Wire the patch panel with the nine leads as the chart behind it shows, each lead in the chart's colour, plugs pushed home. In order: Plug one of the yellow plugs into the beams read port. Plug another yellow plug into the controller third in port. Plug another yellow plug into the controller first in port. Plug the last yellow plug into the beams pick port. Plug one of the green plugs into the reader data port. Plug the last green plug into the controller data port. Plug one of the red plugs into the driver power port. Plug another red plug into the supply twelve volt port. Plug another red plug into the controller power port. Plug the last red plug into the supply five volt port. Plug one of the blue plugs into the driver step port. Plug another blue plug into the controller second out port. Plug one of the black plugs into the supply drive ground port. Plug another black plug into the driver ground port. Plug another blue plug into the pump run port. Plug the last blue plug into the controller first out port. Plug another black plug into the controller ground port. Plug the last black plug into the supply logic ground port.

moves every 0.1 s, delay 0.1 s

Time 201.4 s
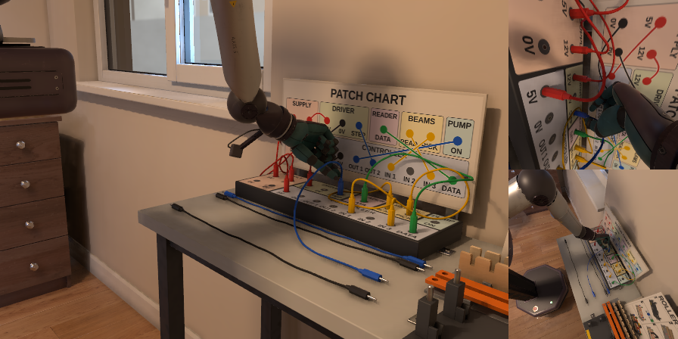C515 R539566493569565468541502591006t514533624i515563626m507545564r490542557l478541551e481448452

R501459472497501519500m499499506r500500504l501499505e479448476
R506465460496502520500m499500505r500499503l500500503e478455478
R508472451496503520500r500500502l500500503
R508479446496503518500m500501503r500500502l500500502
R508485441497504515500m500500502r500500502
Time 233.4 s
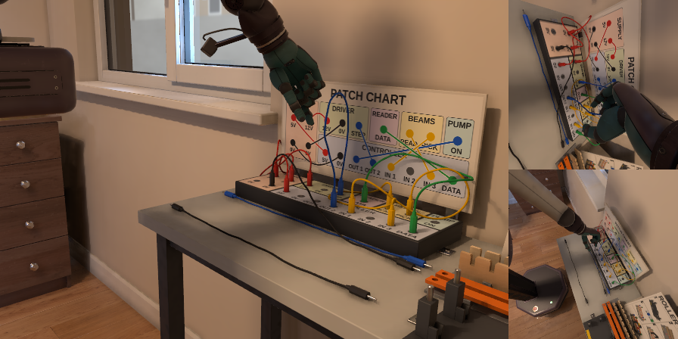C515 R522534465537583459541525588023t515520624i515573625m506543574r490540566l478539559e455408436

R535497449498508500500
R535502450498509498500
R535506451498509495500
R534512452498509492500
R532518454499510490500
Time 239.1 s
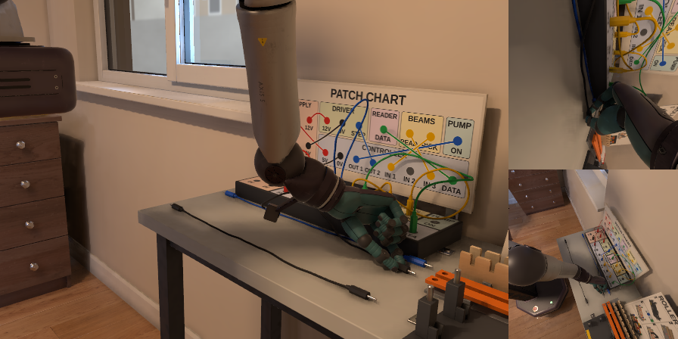C515 R552584423551568447572500569000t515537624i516558627m507544570r490540562l479539556e497464401

R495455502t501507498i501490497m500500497r500500497l500501498
R492448505501500499500t501505499i500493498m500500497l500501498
R490444508502500498500t501506498r500501499e483452500
R487445514503501496500t501507498r499502500e482456500
R486448519504501494500
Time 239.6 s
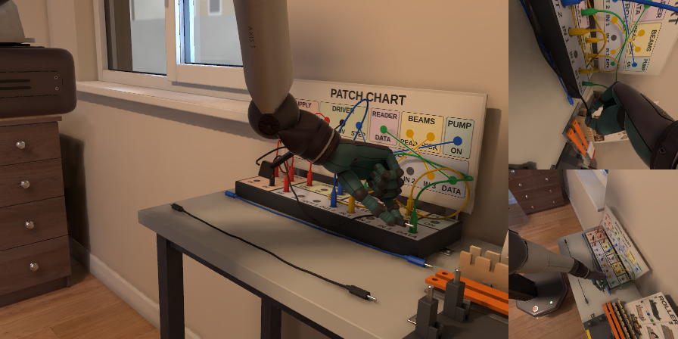C515 R550564425552568449572497569000t515536624i516558626m507544566r490541559l479540553e492447400

R487461528506501493500t501508498i501492498
R492480536508502491500t502510497i502491497r500501499
R498506536509503490500t502511497i502490497m500500499r500501498l500501499
R504529531509503491500t502512496i502489496m500501498e523548514
R507543521507502493500t502513496i502488496r500501498l500501498e523558512
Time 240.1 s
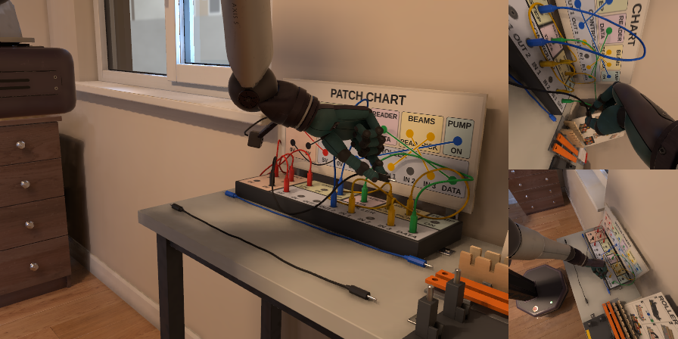C515 R547554439559567454573481566000t515536624i516557626m507544565r490543558l478541553e489441404

R506548514505501495500t502509497i501492497e519556510
R503544508503501496500t501507498i500493498l501500500e514550510
R501537504i500494498m500499501r500499501l501499501e509539508
R500525501m500499502r500499502l501499502e505526505
R500513500r500499502e502513502
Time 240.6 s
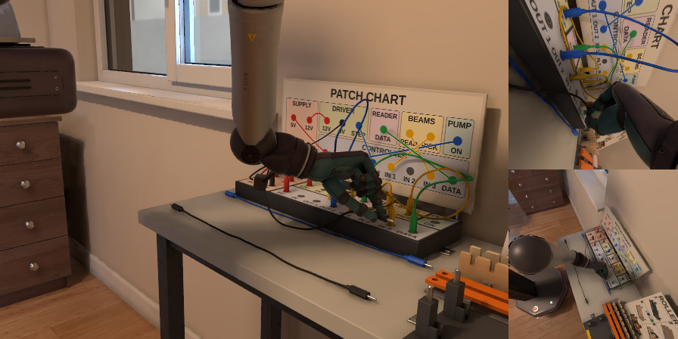C515 R549574444562566457573472563000t516536624i516558626m507544565r490542558l479541552e498466409

R499504500m500500502
hold
hold
R499501500t501505498r500500501l500500501
R500503500
R500504500m500500501
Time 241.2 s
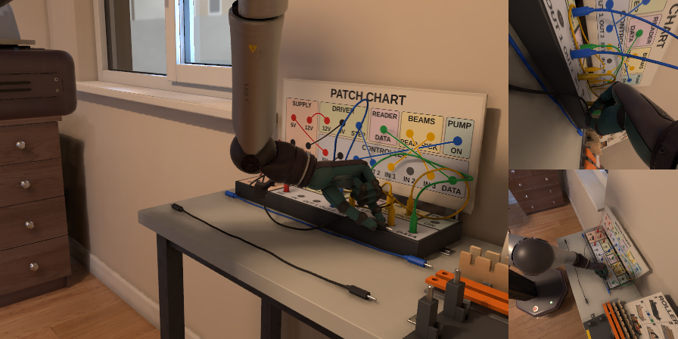C515 R549575444562566457573472563000t516536624i516558626m507544567r490542559l479541554e498467409

R500505500r500499501
Rt501505499i501494499l501500501
Rt501504500i501495499m500500501
Rt502503500m500499502r500500501l500499502
Rr500500502
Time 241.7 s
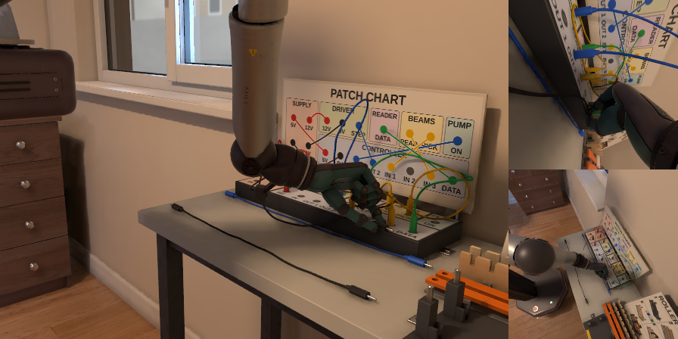C515 R549576445562565457572472563001t514535625i516558627m507544569r490541561l479540555e498468410

Rt502503499m500500502
Rl501500501
R498492499501500502500t502508497i501492497
R498477501503501505500t503513496i502488496m500500498r500500498l500501499
R500461503506502508500t502512496m500500497r500500497l500500498e491456485
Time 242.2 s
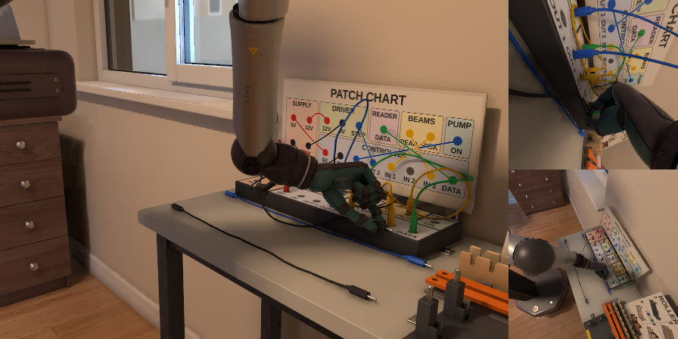C515 R549575445561567458573473563000t515535624i516558626m507544570r490541562l479540557e498468409

R501450505508504512500t501508498i501493498l500500498e485444482
R502447508510506514500t501507498m500500497r500501498l500501498e481442484
R501448513511507515500i501493498e478444490
R499452519512509515500m500500499e478452497
R498456523512511514500e480460503
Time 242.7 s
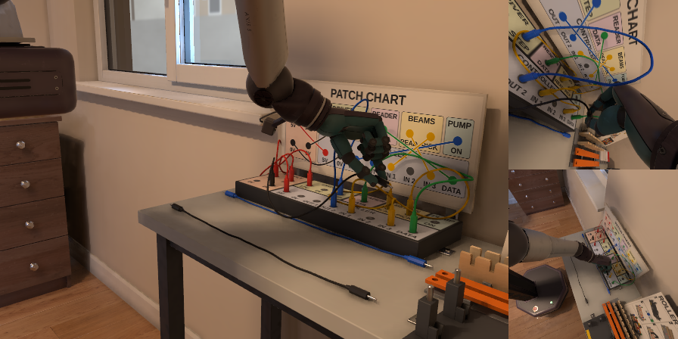C515 R550555448544582463582480553000t515536624i516558626m507544566r490542559l478541554e492445403

R496461526513513512500
R495466529513514510500t502509498
R493472530513515508500t502507498
R492477531513516506500
R492481530513517504500m500500501
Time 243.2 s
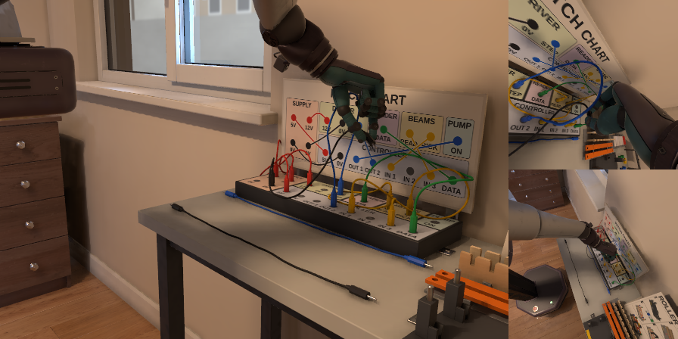C515 R547540461523594474594486532000t516536624i516558626m507544566r490542559l478541553e484431406

R492485530513517502500
R492488528513518501500
R491491527513518500500e504507512
R492494525513518499500
R491497524513517498500
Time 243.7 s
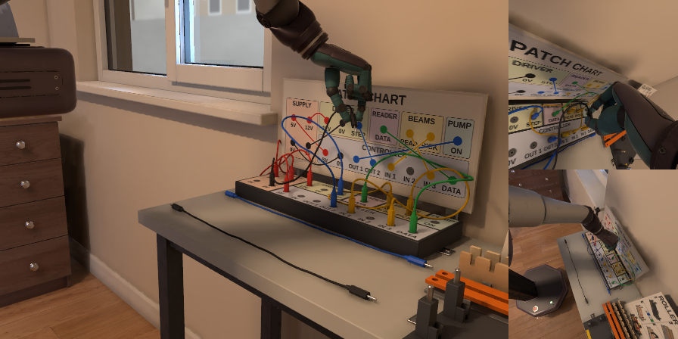C515 R543534475515598489599485502000t516536624i516558626m507544567r490542559l478541553e484431412

R492499523514517497500
R492500522514517497500
R492502520514517496500
R492504518514516496500
R493506516514516495500
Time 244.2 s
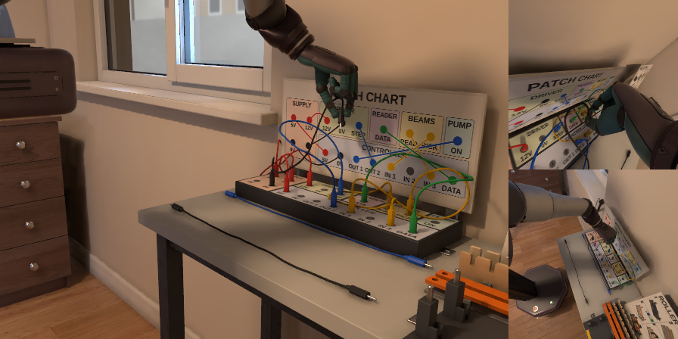C515 R540535485519598506595483473000t516536624i516558626m507544567r490542559l478541553e486435418

R493507515514516495500
R493510514514515494500
R493511514515515494500
R493514512515515494500e508520513
R494515511515515494500e508522512
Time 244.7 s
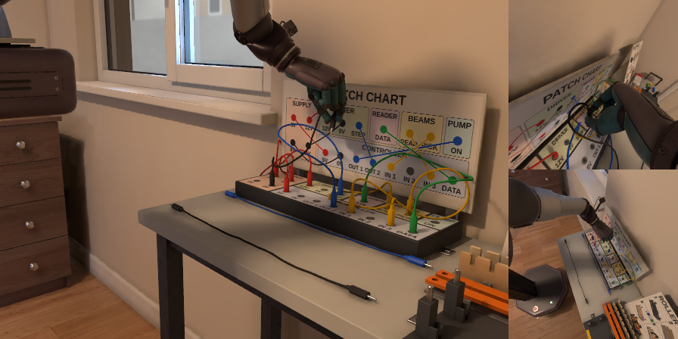C515 R537539493530593521584485448000t516536624i516558626m507544567r490542559l478541553e488440425

R495518509515514493500
R495521509516514493500
R495526507516514493500
R496531506516514493500
R496538504515512493500
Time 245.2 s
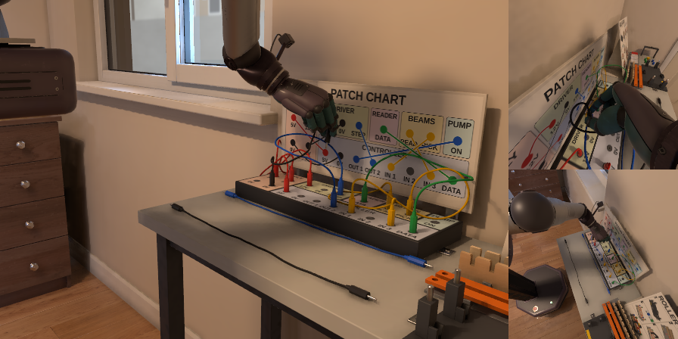C515 R536548498545583534569493428000t516536624i516558626m507544567r490542559l478541553e491451431

R497543503513510494500
R498543501509507495500
R499536500505504497500t499506498i501491497r500500501e503533510
R499525499e502523505
hold
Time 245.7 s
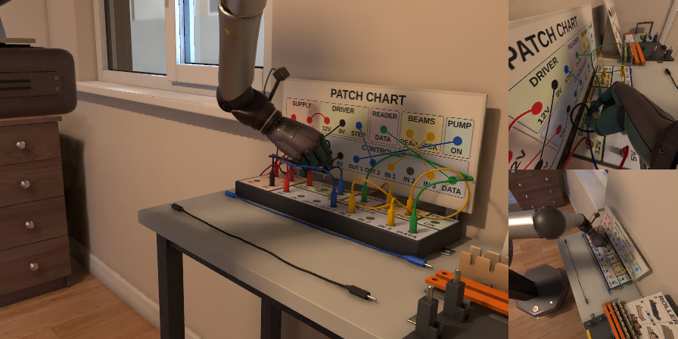C515 R536565499555573540559499419001t515535624i516557626m507544567r490542559l478541554e493467438

R499504499501500500500
hold
hold
hold
hold
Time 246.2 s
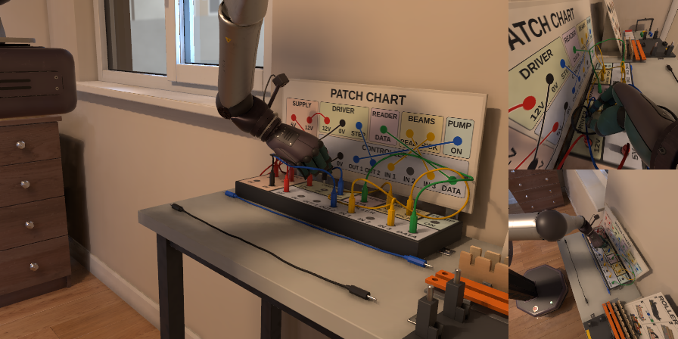C515 R536567499555573540559500419001t514534624i516557626m507544567r490542560l478541554e494470438

hold
R500499499
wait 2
R500502497500500499500
R500505497500500497500
R499506497
R499504498
R499503499
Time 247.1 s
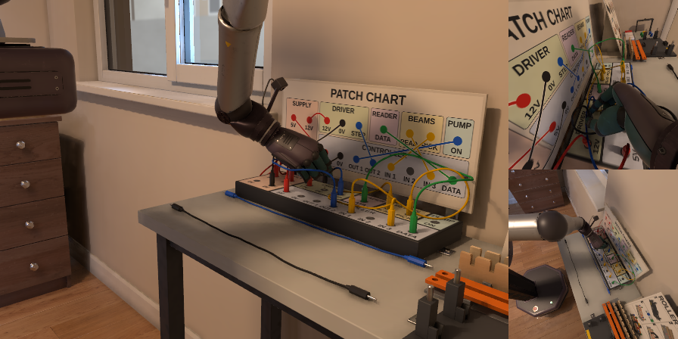C515 R536569499557572540559499419001t514534624i516557626m507544567r490542560l478541554e494471438

R500503499
hold
R499501499
hold
R499500499
